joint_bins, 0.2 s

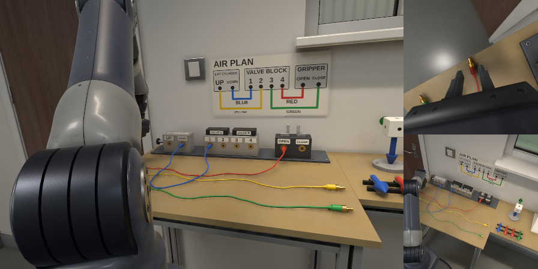R joints -27 53 62 14 56 -57, 577 315 49, 6 25 -97, 98 -21 0, 33. Torso joints 438. Camera -122 -190 318, 91 31 -25, 31 -95 -6

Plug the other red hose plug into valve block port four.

128 133 129 129 122 126 77 128
